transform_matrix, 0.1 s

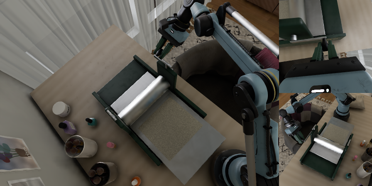R 433 255 142, -33 53 -78, 70 70 17, 20. Camera 35 244 732, 36 14 -92, 2 -99 -14
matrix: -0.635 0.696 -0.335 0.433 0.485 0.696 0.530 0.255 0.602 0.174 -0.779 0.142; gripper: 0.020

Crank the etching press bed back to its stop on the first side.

matrix: -0.632 0.697 -0.338 0.433 0.480 0.695 0.536 0.254 0.608 0.177 -0.774 0.144; gripper: 0.060
